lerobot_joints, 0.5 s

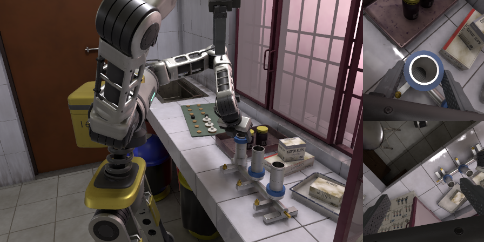R joints 160 31 -110 83 -33 115 -125, 303 -158 1396, 0 0 -100, 0 100 0, 110. L joints 102 25 -114 117 -107 100 149, 410 168 995, 32 50 -81, 84 -54 0, 59. Torso joints 465. Base. Camera 267 -850 1506, -7 91 -40, 100 6 -4
{"right_j1.pos": 159.6, "right_j2.pos": 30.6, "right_j3.pos": -110.0, "right_j4.pos": 82.7, "right_j5.pos": -32.9, "right_j6.pos": 115.4, "right_j7.pos": -125.2, "right_grip.pos": 100, "left_j1.pos": 102.1, "left_j2.pos": 25.0, "left_j3.pos": -114.0, "left_j4.pos": 117.4, "left_j5.pos": -107.5, "left_j6.pos": 99.6, "left_j7.pos": 149.3, "left_grip.pos": 53, "t1.pos": 465.3, "forward.pos": 0.0, "left.pos": 0.0, "turn_left.pos": 0.0}

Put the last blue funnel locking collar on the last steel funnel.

{"right_j1.pos": 159.6, "right_j2.pos": 30.7, "right_j3.pos": -110.0, "right_j4.pos": 82.9, "right_j5.pos": -32.9, "right_j6.pos": 115.4, "right_j7.pos": -125.2, "right_grip.pos": 100, "left_j1.pos": 94.5, "left_j2.pos": 24.0, "left_j3.pos": -118.3, "left_j4.pos": 113.9, "left_j5.pos": -114.8, "left_j6.pos": 94.1, "left_j7.pos": 151.5, "left_grip.pos": 43, "t1.pos": 465.8, "forward.pos": 0.0, "left.pos": 0.0, "turn_left.pos": 0.0}
